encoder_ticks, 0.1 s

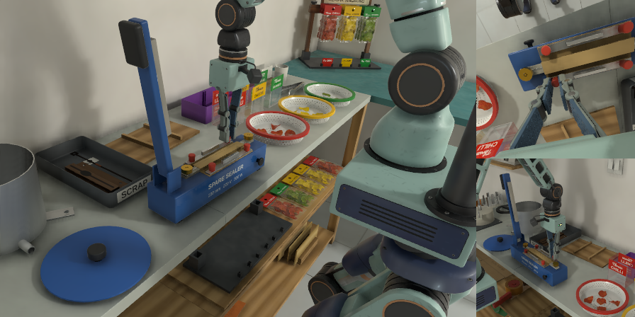R joints 1 24 2 122 -1 35 4, 433 4 886, 0 0 -100, 4 100 0, 14. Torso joints 344. Base. Camera -65 735 1307, 47 -74 -49, -82 -57 7
2057,2317,2065,3432,2036,2442,2094,14,344,0,0,2048

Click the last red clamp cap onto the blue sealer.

2056,2333,2065,3432,2035,2427,2094,8,344,0,0,2048
